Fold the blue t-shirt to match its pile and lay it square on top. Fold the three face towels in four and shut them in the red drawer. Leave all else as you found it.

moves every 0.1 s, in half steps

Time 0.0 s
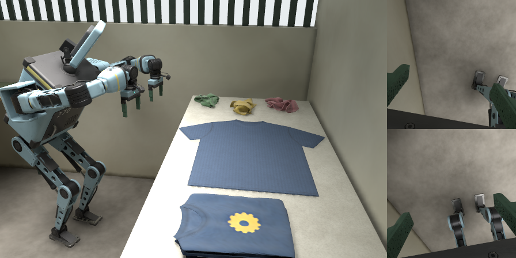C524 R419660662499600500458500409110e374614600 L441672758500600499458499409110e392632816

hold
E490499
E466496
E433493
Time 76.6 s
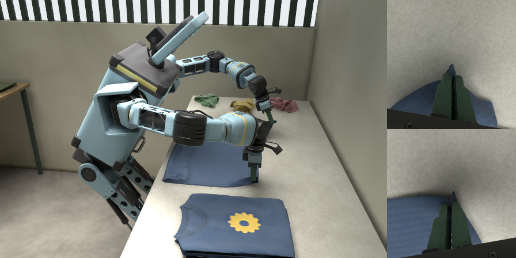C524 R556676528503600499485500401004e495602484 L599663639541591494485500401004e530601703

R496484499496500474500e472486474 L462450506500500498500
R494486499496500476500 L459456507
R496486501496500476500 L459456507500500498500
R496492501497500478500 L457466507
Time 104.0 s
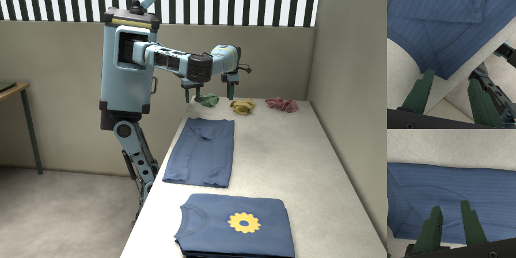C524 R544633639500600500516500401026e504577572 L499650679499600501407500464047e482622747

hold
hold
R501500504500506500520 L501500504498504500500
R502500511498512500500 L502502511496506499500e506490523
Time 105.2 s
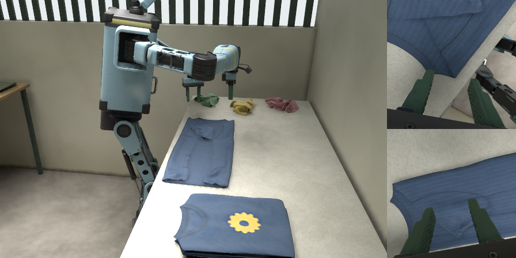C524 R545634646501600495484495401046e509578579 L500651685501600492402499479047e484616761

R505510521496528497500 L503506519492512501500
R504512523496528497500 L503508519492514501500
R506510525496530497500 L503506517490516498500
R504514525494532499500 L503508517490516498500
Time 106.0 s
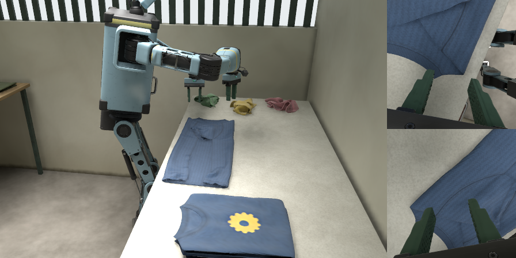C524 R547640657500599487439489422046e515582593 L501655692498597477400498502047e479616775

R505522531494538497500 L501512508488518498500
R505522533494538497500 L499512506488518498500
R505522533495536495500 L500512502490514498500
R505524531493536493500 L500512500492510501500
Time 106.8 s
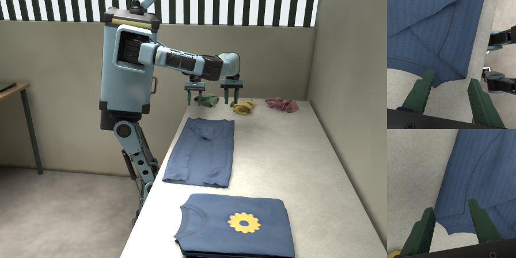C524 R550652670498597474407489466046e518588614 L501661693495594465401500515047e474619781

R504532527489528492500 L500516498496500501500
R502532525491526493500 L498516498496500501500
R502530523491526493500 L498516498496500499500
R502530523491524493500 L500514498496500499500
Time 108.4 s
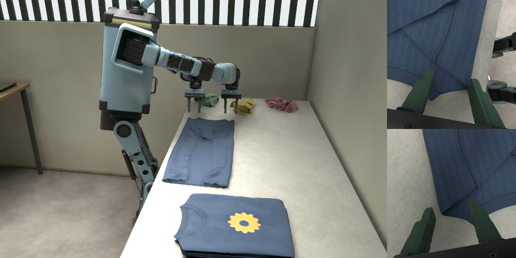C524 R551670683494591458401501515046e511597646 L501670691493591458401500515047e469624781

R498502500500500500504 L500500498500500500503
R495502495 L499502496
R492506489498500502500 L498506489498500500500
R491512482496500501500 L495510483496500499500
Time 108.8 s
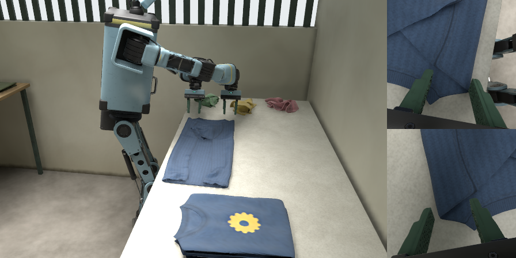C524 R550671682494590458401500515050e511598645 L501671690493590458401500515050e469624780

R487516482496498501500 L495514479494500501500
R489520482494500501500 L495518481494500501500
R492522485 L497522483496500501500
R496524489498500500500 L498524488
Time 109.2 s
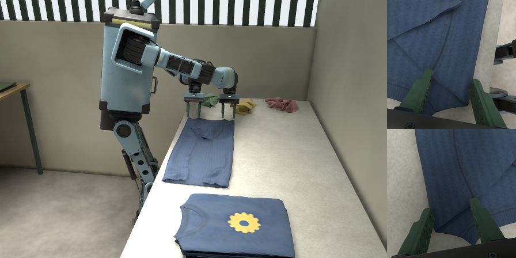C524 R547676678493589454401500515050e511600643 L500675685493588454401500515050e468627778

R499526492 L499524492
R501522496 L499520496
R500516498 L500516498
R500510500
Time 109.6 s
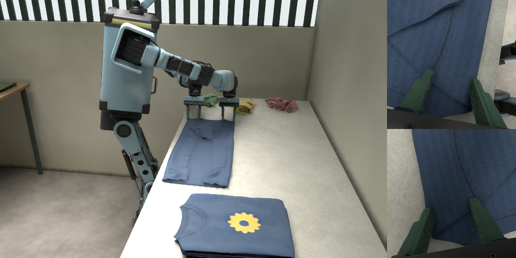C524 R547680677493589454401500515050e510602643 L500679685493589454401500515050e467628777

hold
R500500500
L500500500
hold
R500502500 L500504500
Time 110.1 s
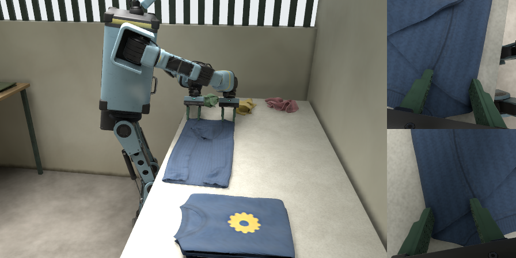C524 R547680677494589454401500515050e510603644 L500679684493589454401500515050e467628776

R500504500 L500506500
R500504500
R500502500
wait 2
R500502500 L500504500
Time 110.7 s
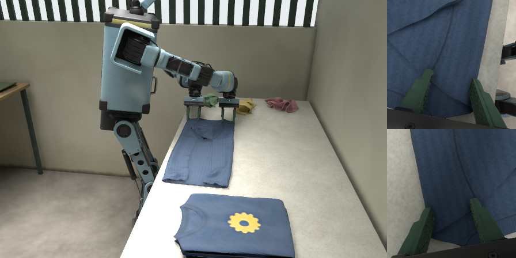C524 R547681677494589454401500515050e510603644 L500680684493589454401500515050e467629776

R500504500 L500506500
R500504500
hold
hold
R498502500500500502497 L502504500500500500497
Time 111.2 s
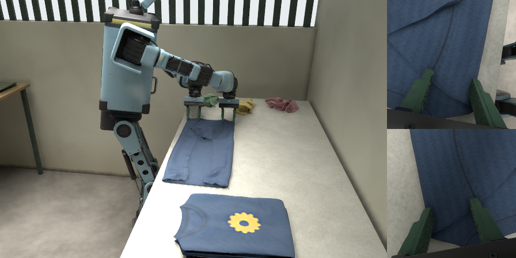C524 R547681677494589454401501515050e509603644 L500680684493588454401499515050e467629776

R496502501 L504504501
R494502501500500500497 L506504499500500498497
R494502501 L506504499
R496502499500500500497 L508504499500500498497
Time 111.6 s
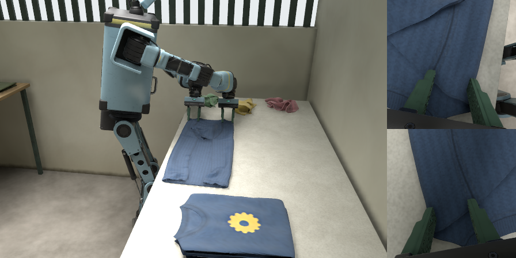C524 R546681678494588454401501515044e509603644 L500680684492588454401499515045e467629776

R496502499
R494502499500500502497 L508504501500500498497
R494502501 L508504501
R496502501500500500497 L508504499500500498497
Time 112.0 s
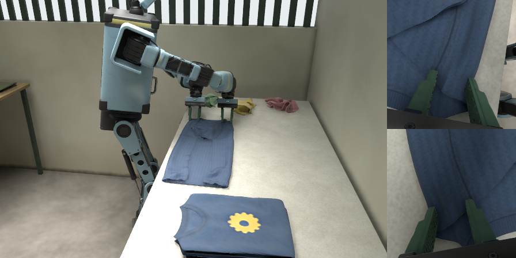C524 R545681678493588454401500515038e509604643 L502680684493588454401500515039e468628776

R496502501
R494502499500500500497 L506504501500500500497
L508504501
R498502500500500502497 L506504501500498498497
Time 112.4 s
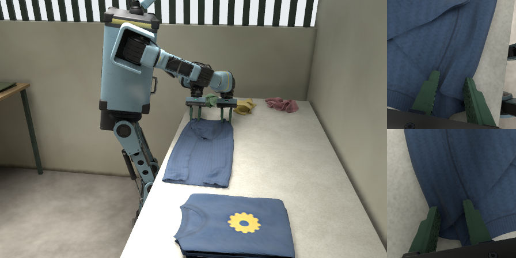C524 R544681678494588453401501514032e510604643 L502680684492588453401499515033e468628775

hold
R498502500502500500497 L502506500500500500497
hold
R500502498500500500497 L502504500500500498497
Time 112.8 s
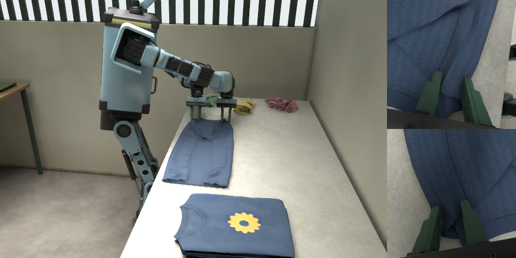C524 R544681678494588454401501514027e510604642 L503680684493588453401500515028e468628775

hold
R500502500500500500497 L500506502500500500497
hold
R502502498500502502497 L502504500502500500497
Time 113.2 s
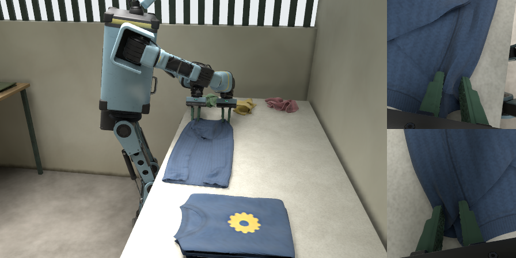C524 R544681678494588454401501514021e510604642 L503680684493588453401500515022e468628775

hold
R500502500500500500497 L502504500500500498497
L500504502
R500504500500500500497 L500506502500500500497
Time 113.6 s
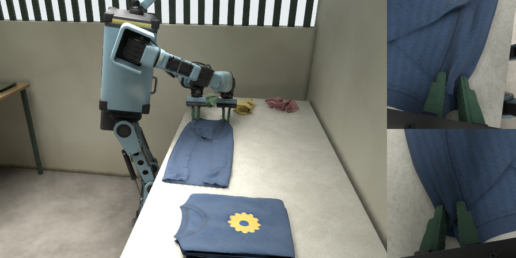C524 R544681678493588453401500515016e510604643 L503680684493588453401500515017e468628775

hold
R500502500502500500497 L502504500500498500497
hold
R500502498500500500497 L500504500500500500497
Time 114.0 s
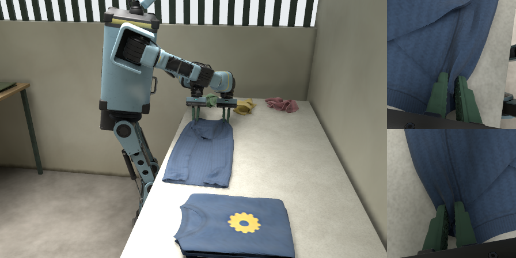C524 R544681678493588454401500515011e510604642 L503680684493588453401500515012e468628775

hold
L500504502502500500497
R500504500 L502504500502500500495
hold
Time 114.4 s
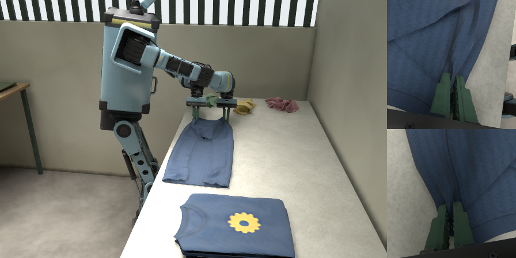C524 R544681678494588453401501515007e510604642 L503680684493588454401500515006e468628775

R498502500 L502504500
R496502501 L504504501
R496504499
R496504499 L504504501
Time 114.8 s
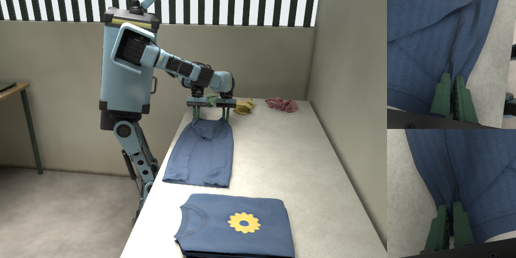C524 R543681678494588453401501515007e510604642 L504680684493588454401499515006e469628775

hold
hold
L502504500
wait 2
R498492498504500501500 L500494498502500498500
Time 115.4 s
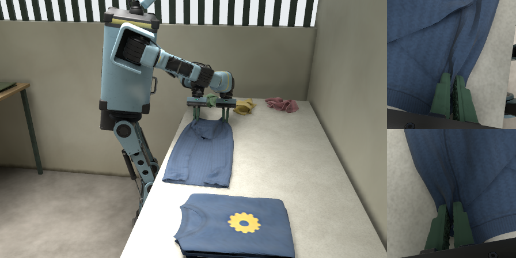C524 R543681678494588453401501515007e510604642 L504680684493588454401499515006e469628775

R499480496506500501500 L501482496507500497500
R501468492508500499500 L499470492509500497500
R499462492510500500500 L499462492508500499500
R498458488512500498500 L498456489510500500500
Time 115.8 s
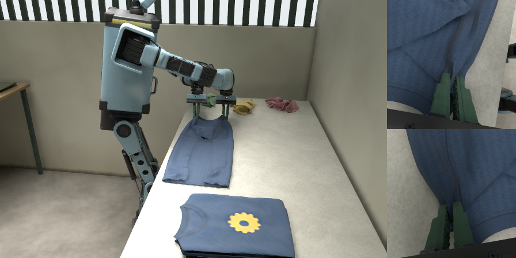C524 R543675677494591459401500515007e513601634 L504674683494591458401500515006e472626773

R498452486514500498500 L496452485514500498500
R497448481518500499500 L495448481521500497500
R498448477525500498500 L497446479527498496500
R496450475527500496500 L498448477527500494500
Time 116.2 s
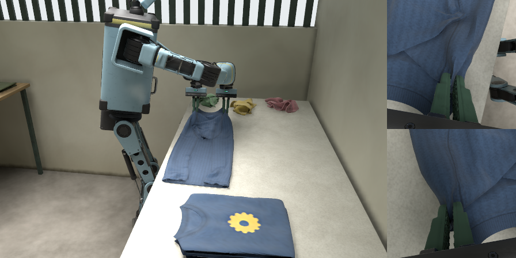C524 R543664673496596472401500514007e516596618 L503663679496596472401500515006e480621765

R496454475525500496500 L496454475525500496500
R497460479523500498500 L496460477523500498500
R497468479518500499500 L495466479519500497500
R497474481514500498500 L497474483517500497500
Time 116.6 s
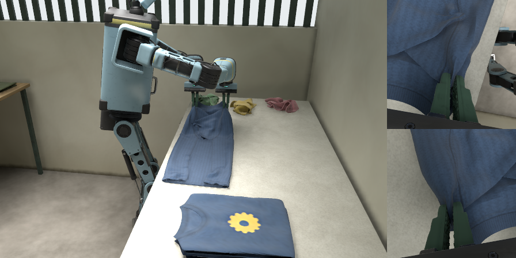C524 R542656669499599488401501514007e515593602 L502655674498599487401500515006e487614753

R496480485512500500500 L498480486512500498500
R497488491 L499488492
R500496498502500500500 L498496498502500500500
hold
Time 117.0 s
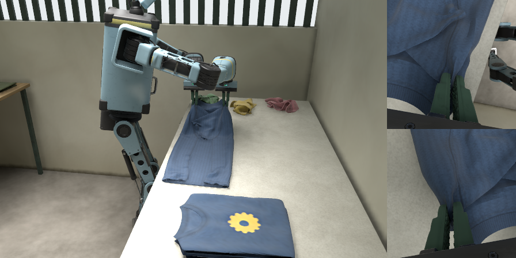C524 R542652666499600495401500514007e514592597 L502651672499600495401500515006e489612748

L500500500
hold
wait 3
R500502502 L500500502
R501502506 L501500506 B499498499
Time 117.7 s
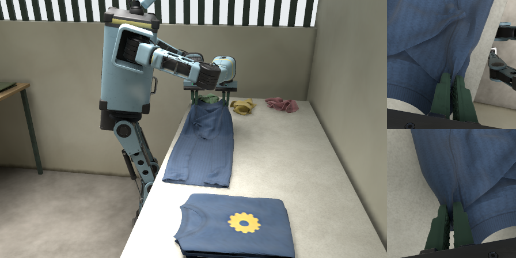C524 R542652666500600495401500514007e514592597 L502651672499600495401500515006e489612748

R502500511 L502500511500498500500 B499497498
R504500515 L502500512 B498495496
R505500521500498500500 L503500517500498500500 B497494495
R504500527 L505502523 B497492494
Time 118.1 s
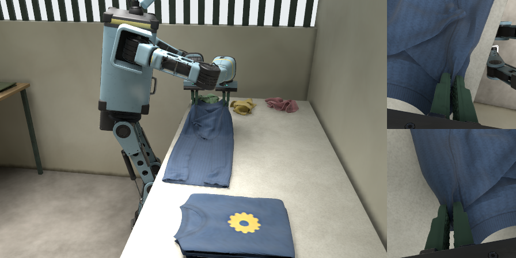C524 R542652666499600495401500515007e513592597 L502651672500600495401500515006e489612748

R506500529500498500500 L506500527500498502500 B496491494
R507500533500496500500 L508500531500496502500 B495490493
R507500537500496500500 L506500533500496500500 B495489492
R507498541500496500500 L505500537500496500500 B495487491
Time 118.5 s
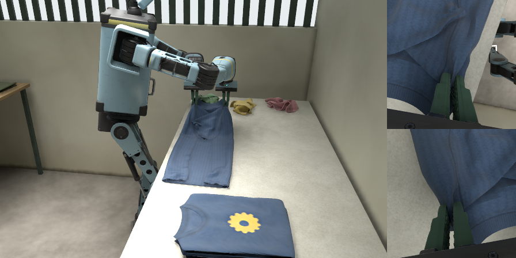C524 R542652666499600495401500515007e512592598 L502651672499600495401500515006e488612749

R508500545500496500500 L509500539502496500500 B495486490
R511500546502496498500 L509502539502496500500 B494486490
R511500547502496498500 L510500541500496500500 B494486489
R509500551500496500500 L507500545500496500500 B494485489
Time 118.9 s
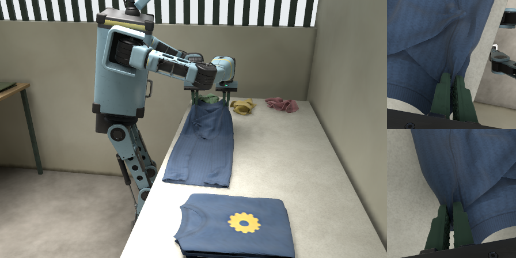C524 R542652666499600495401500515007e509592599 L502651672499600495401500515006e488612748

R509500553500496500500 L508500545500496500500 B493485489
R510500551500496500500 L508502545500496500500 B493485489
R508500549500496498500 L509500543500496500500 B494485489
R509500549500494498500 L509500543500496500500 B494485490
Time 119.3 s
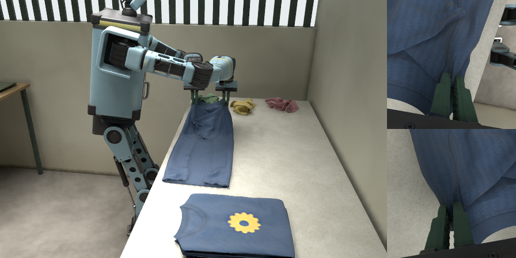C524 R542652667499600495401500515007e506591601 L502651673500600495401500515006e486612748

R511500547 L510500541500496502500 B494486490
R510500545500496500500 L508500540500496502500 B494487490
R508500542500496500500 L506500538500496500500 B495488490
R507500540500496500500 L507500534500496500500 B495488491
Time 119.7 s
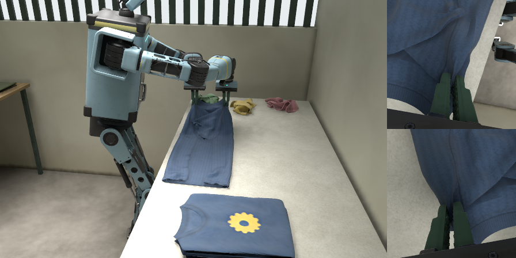C524 R542652667499600495401500515007e501590604 L502651673499600495401500515006e484611748

R507498536 L507500532 B495489492
R507500530500498498500 L505500528502498500500 B496490494
R506500528500498498500 L504500524500496500500 B497492494
R504500524500498500500 L506500520 B497493495
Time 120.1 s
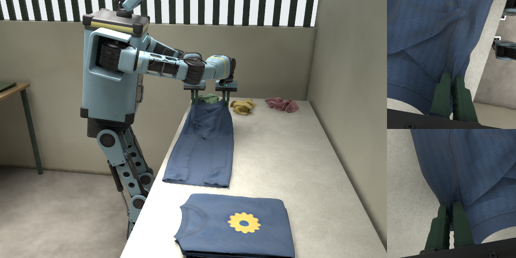C524 R542652666500600495401500515007e497589607 L502651672499600495401500515006e482610748

R504500518500498500500 L504500516 B498495496
R502500514 L502500512 B498496498
B499498498
R500500504
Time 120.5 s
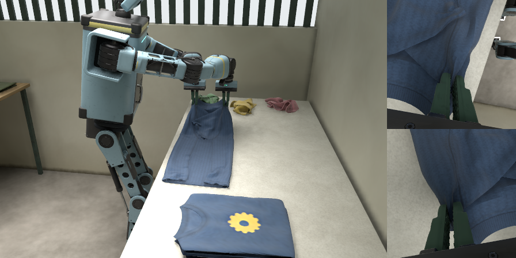C524 R542652667500600495401500515007e495589608 L502651673499600495401500515006e481609748

hold
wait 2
L500500500
hold
hold
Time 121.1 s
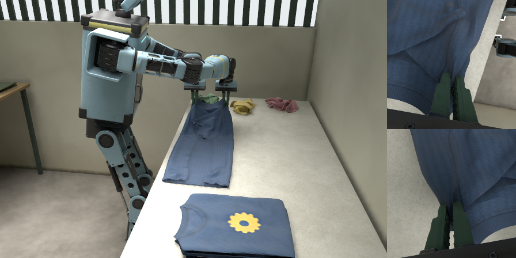C524 R542652667500600495401500515007e495589608 L502651673499600495401500515006e481609748

R500498492508500498500 L498498492508500500500
R498496482516500498500 L496496482516500498500e528482464
R496494472522500498500 L496492472522500496500e540468448
R494492468526500496500 L496490468526500494500e546460436
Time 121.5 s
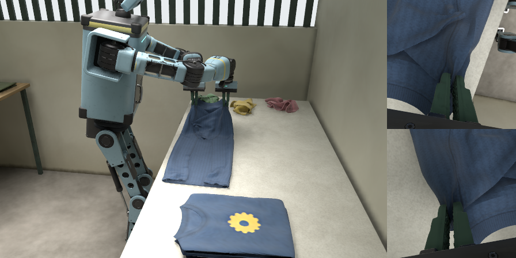C524 R541651663501600505401500515007e497591597 L501651669500600505401500515006e487606741

R494492464532498496500 L494490464530500494500e550450418
R492490460536498496500 L494488460536500494500e548440402
R492484456538500494500 L494484456538500494500e540434390
R492486456536500496500 L494486456536498494500e528436388
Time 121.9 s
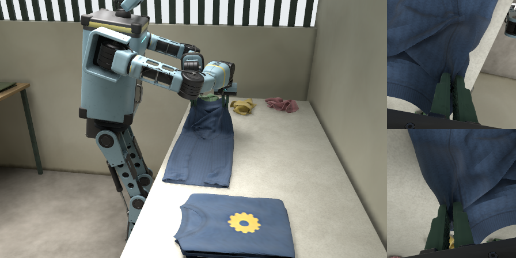C524 R540649655505595530401501515007e494596573 L500648661504595530401500515006e496594720

R492488460532500496500 L494488462532498494500e516446396
R494488468528498496500 L496488468528500494500e506456408
R496492474524498498500 L496490474524500496500e498468426
R496494480518500498500 L496492480518500498500e496478442
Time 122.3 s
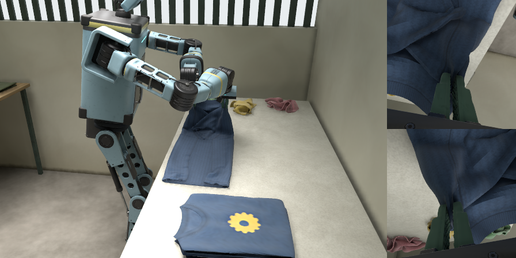C524 R539646648507587548401500515007e488601558 L499646654507587548401500515006e498584700

R498496488510500498500 L498494488510500498500
R500500496504500500500
hold
R500500502
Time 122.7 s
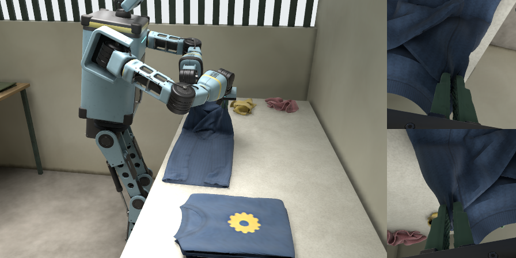C524 R538646646508584554401500515007e486603555 L498645652508584554401500515006e498583696

hold
hold
hold
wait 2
B500499500
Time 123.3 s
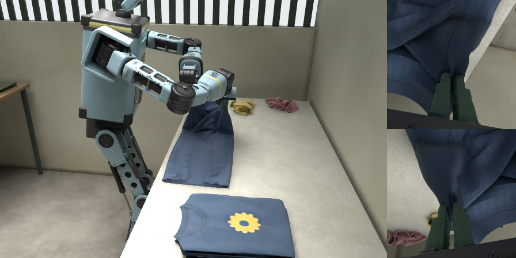C524 R538646646508584554401500515007e486603555 L498645652508584554401500515006e498583696

B499495500
B499491500
B498486500
B497481500
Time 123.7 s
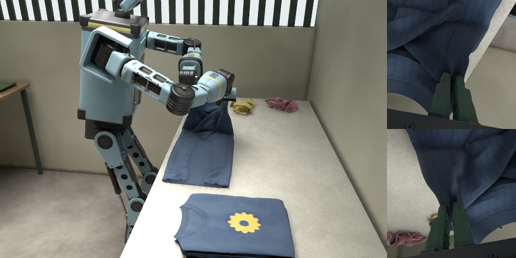C524 R538646641508584554401500515007e486603552 L498645647508584554401500515006e497583693

B496477500
B496474500
R500500498 B496471500
B496468500
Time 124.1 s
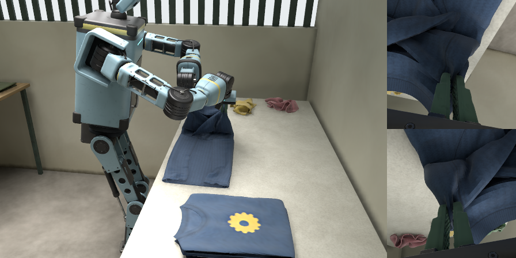C524 R536646630508584554401500515007e484603540 L496645635508584554401500515006e496583682

B495465500
B494464500
B494463500
B495463500
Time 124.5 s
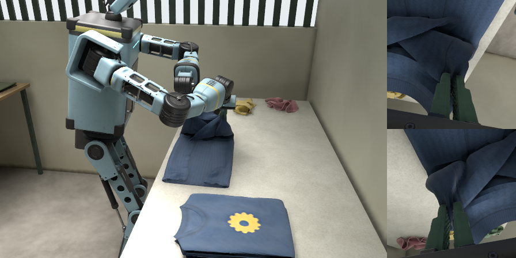C524 R533646613508584554401500515007e482603525 L493645619508584554401500515006e493583666

B495463500
B495463500
B495465500
B495467500
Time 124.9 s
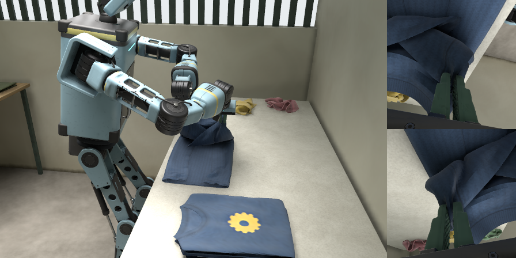C524 R531646598508584554401500515007e480603509 L491645603508584554401500515006e491583650

B495469500
B496472500
B496476500
B497480500
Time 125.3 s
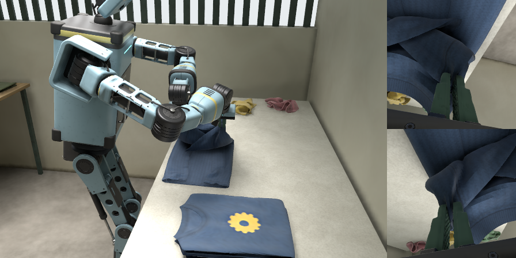C524 R529646586508584554401500515007e478603497 L490645592508584554401500515006e489583638

B498484500
B498488500
B499493500
hold
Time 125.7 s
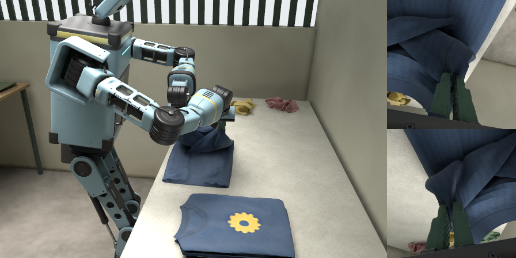C524 R529646581508584554401500515007e477603491 L489645587508584554401500515006e488583632

hold
hold
hold
hold
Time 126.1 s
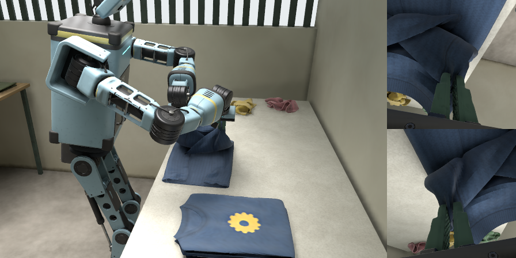C524 R529646582508584554401500515007e477603491 L489645588508584554401500515006e488583633

hold
hold
hold
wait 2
R500500502 L500500502 B500499500
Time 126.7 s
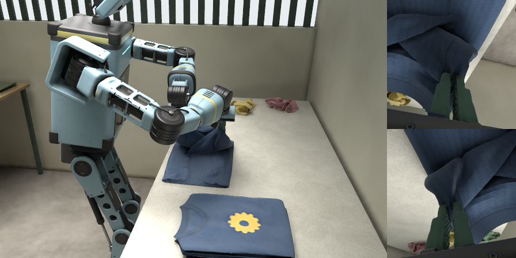C524 R529646582508584554401500515007e477603491 L489645588508584554401500515006e488583632

R500500506 L500500506 B500498499
R502500508 L502500508 B499497498
R502500512 L502500510 B499495498
R500500516500498500500 L500500514500498500500 B499494498
